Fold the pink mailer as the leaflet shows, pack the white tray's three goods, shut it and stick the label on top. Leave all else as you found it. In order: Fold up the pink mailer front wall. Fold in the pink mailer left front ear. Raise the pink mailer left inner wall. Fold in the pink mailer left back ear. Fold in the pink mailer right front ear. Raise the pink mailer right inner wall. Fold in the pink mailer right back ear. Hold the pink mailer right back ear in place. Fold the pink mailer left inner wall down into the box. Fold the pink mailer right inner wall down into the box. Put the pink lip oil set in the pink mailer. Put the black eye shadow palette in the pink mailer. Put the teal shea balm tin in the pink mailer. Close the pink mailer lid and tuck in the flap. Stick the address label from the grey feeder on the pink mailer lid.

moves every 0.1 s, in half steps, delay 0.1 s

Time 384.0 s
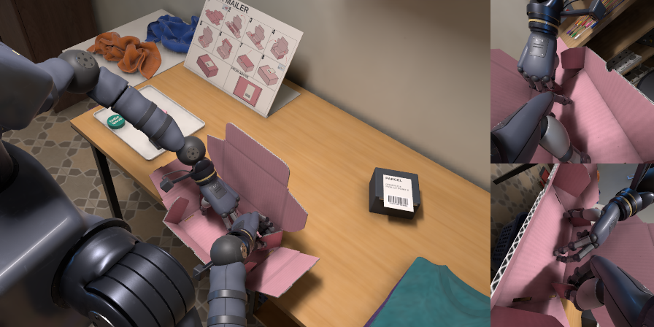C548 R520733396562576519471499596000t515537624i522550624m503550625r488551621l472549609e500703286 L493741413502600501424501565096t515510622i523394624m506386623r490460566l479461559e416644443

Lm500509503
Lm500511504
Li501500500m500512504
Lm500514504
Lm500515504
Lm500516504
Lm500518504
Lm499519504
Lm499520504
Lt503497501m500521503
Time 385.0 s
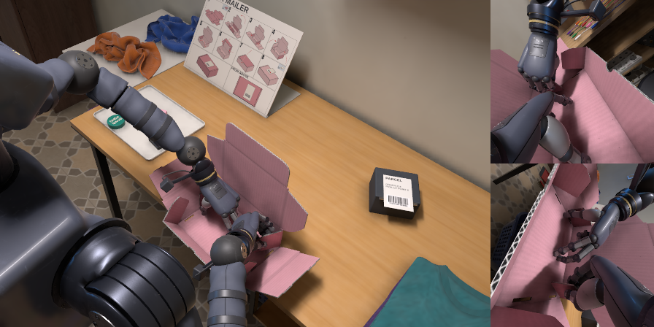C548 R520733396562576519471499596000t515537624i522550624m503550625r488551621l472549609e500703286 L493741413503600500424502565096t515511622i524394624m506387624r490460566l479461559e415645443

Lm500522503
Li499500499m500523503
Lm500523503
Lm500524503
Li500499500m500525503
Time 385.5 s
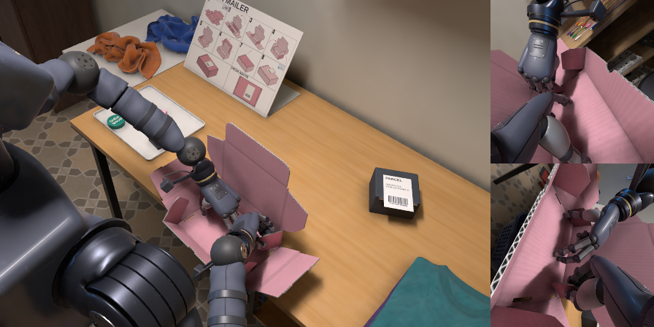C548 R520733396562576519471499596000t515537624i522550624m503550625r488551621l472549609e500703286 L494741413503600500424502565096t515513622i523395624m506389624r490460566l479461559e415645443

Lm500526504
Li500500501m500526503
Ri498491496m502485491r500497498 Lm501527503
Lm501528503
Lm501527503
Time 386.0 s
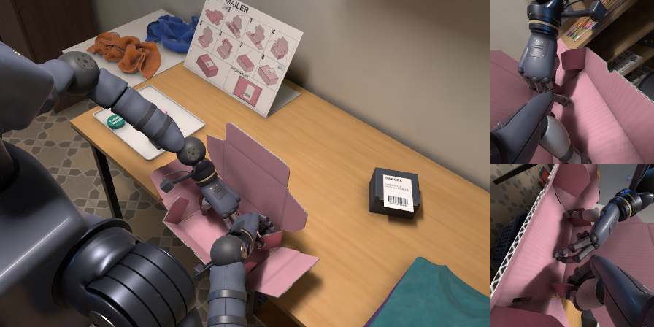C548 R520733396562576519471499596000t515537624i521550624m503550625r488551621l472549609e500703286 L494741413503600500424502565096t515513622i523393624m506391624r490460566l479461559e415645443

Ri500492496m501486492r500498499 Lm500525503
hold
hold
Lm500520502
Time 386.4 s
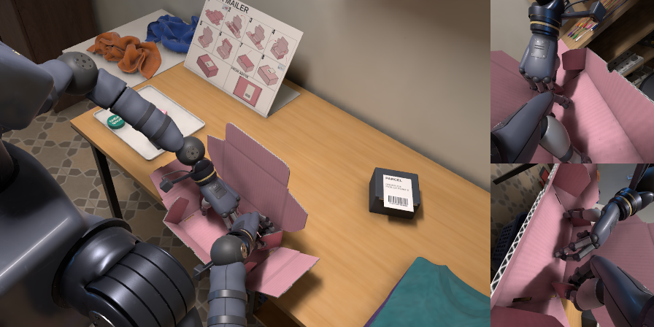C548 R520733396562576519471499596000t515538624i521550624m503550625r487551620l472549609e500703286 L493741413504600499424503565096t515513622i523394624m507398625r490460566l479461559e414646443

Ri499491496m502485491 Lm500518503
Lm500517503
Lm499516503
Lt502496501m499515503
Lm499514503
hold
Lm500513503
Lm500512503
Lm500511503
Lm499510503
hold
Lm499509503
Lm499508503
hold
Lm500507503
Lm500506502
hold
Lm499505502
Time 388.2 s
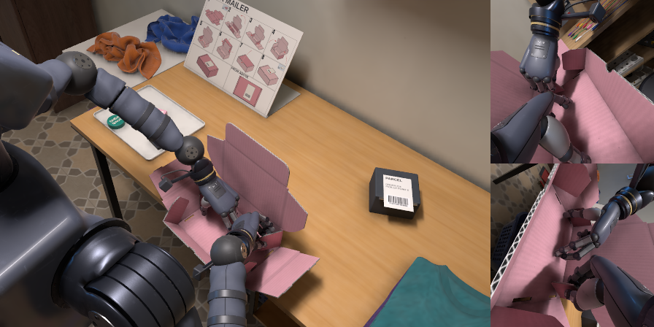C548 R520733396562576519471499596000t515538624i521550624m504550625r487551620l472549609e500703286 L493741413504600499424503565096t515511622i523394624m506397626r490460566l479461559e414646443

hold
Lm499504502
Lm499503502
hold
Lm499502503
hold
Lm500501503
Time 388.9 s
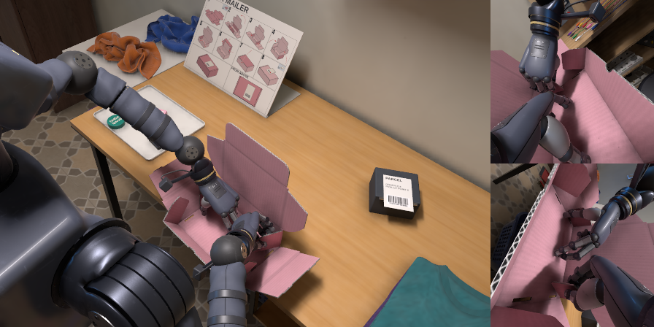C548 R520733396562576519471499596000t515538624i521550624m504550625r487551620l472549609e500703286 L493741413504600500424503565096t515510622i523394624m506396626r490460566l479461559e414645443

hold
Lm499501502
Lm499500502
hold
Rm501484490 Lm499499501
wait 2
Rm500485491 Lt503499501m499498501
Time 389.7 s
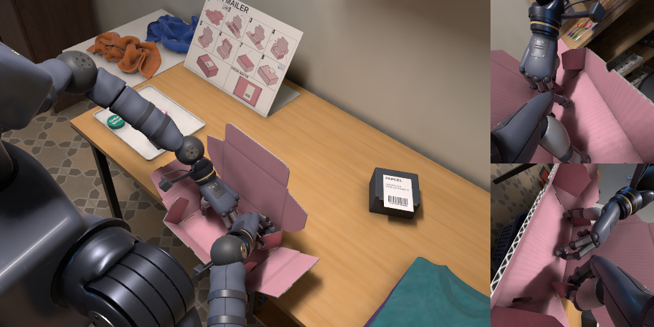C548 R520733396562576519471499596000t516538624i521550624m505550625r487551620l472549609e500703286 L493741413503600500424503565096t515510623i523394624m506395625r490460566l479461559e414645443

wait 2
Lm499497501
Lt503498501
Lt503499500m499496502
hold
Lm499495502
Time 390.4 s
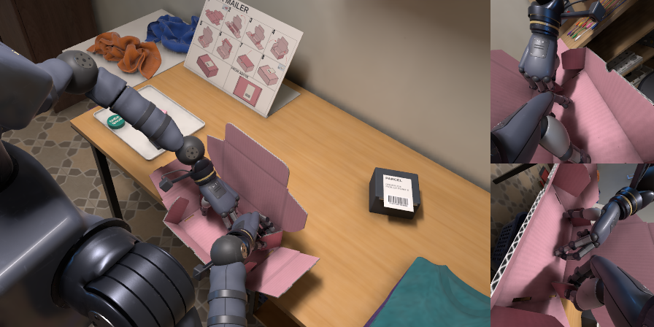C548 R520733396562576519471499596000t516538624i521550624m505550625r487551620l472549609e500703286 L493741414503600500424502565096t515509623i523394624m506395625r490460566l479461559e414645443

hold
Lm499495501
Lt504499501
Lt504500500m499495501
hold
Lt504499500m499494500
hold
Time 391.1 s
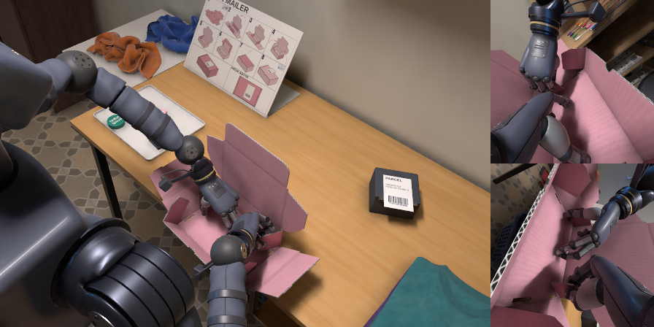C548 R520733396562576519471499596000t516538624i521550624m505550625r487551620l472549609e500703286 L493741414503600500424503565096t515509623i523394624m507395626r490460566l479461559e414645443

hold
Lm498494501
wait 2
Lm498493501
hold
Lm498493500
hold
Lm498492500
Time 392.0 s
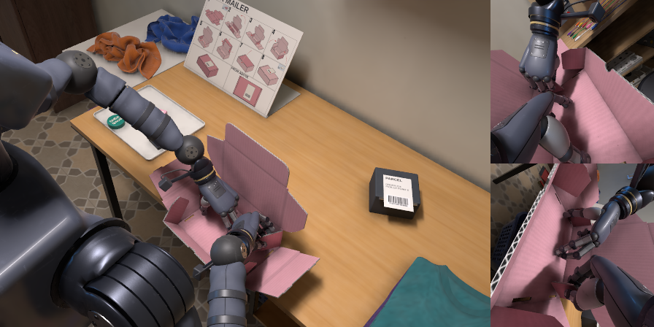C548 R520733396562576519471499596000t516538624i521550624m505550625r487551620l472549609e500703286 L493741414503600500424502565096t515508623i523394624m506394625r490460566l479461559e414645443

hold
hold
hold
hold
hold
Lm498492500
hold
Lm498491500
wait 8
Lm498490499
R507512499 L495528498t501488502i500507501m500505500
R504514500 L495506498t500489502i500512501m500511500
R504518500m500484490r501497499 L492472499499494506500i500513500
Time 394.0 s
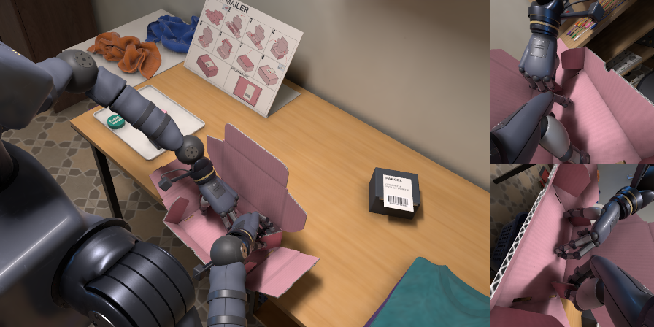C548 R520734396562576519471499596000t516538624i521550624m505550625r487551620l472549609e500704286 L492741414501600500424501565090t515504624i523401626m506395625r490460566l479461559e415643443

R505520498 L489430506499484502500i500505500m501513501
R504520495497502501500 L483400514498474499500t500498500i500503500m500505500
L477396518496472498500i500503500m500501500
L467412534495474498500t500487500i500510500m500506499r500500498l500499498
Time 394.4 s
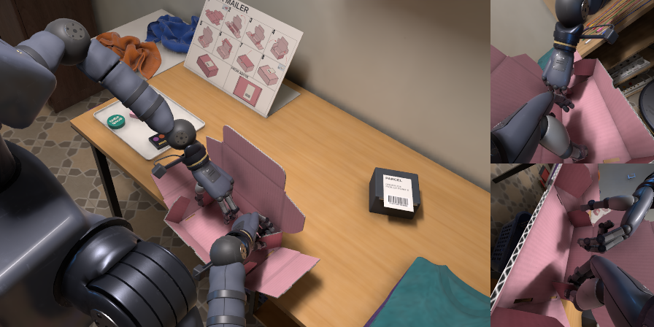C548 R520734396563576519472499596000t516538624i521550624m504549624r488550620l472549609e499704286 L488722416502600499415502552074t515497625i523409625m506407625r490460566l479461559e411622446

L454440558491478496500t500497500i500502500m500503500r500500499l500499500
L441466579486482496500t500502499i500498500m500502500r500500501l500500501
L434480589486486496500r500500501
L436486589486486496500t500505500m500499500
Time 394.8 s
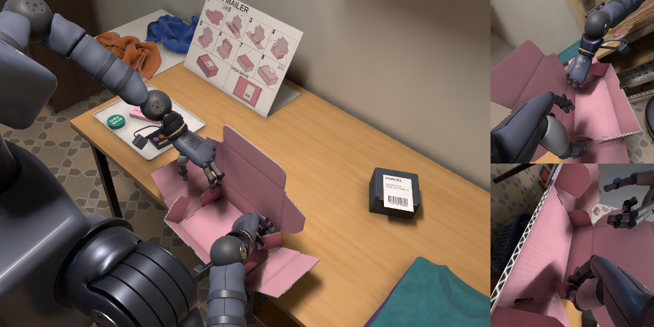C548 R520734396563576519471499596000t516538624i521550624m504549624r488550620l472549609e499704286 L477712428506600493409508540069t515494624i523411625m506410625r490460566l478461559e395618450

L436488588486486496500
L435492581485482495500
L437502566483476494500
L441510548483472494500
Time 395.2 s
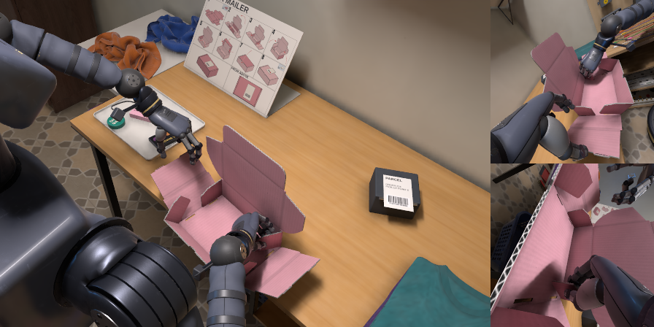C548 R520734396562576519471499596000t516538624i521550624m504549624r488550620l472549609e499704286 L463709446511598483405516527073t515497625i523410625m506409625r490460566l478461560e371626451

L447518529482470496500
L455522513483468494500
L461524504483466494500
L462526501483466494500
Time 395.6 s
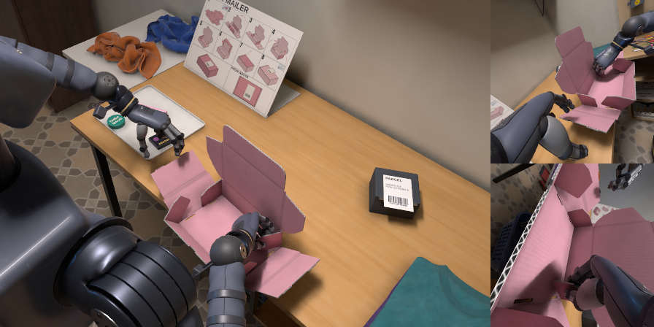C548 R520734396562576519471499596000t516538624i521550624m504549624r488550620l472549609e499704286 L452713451521594474402522501073t515497625i523410625m506409625r490460566l478461560e356632447

L463528499483468494500
L461528498483468494500
Rt509526488 L463526499483466494500
L464526497483466494500
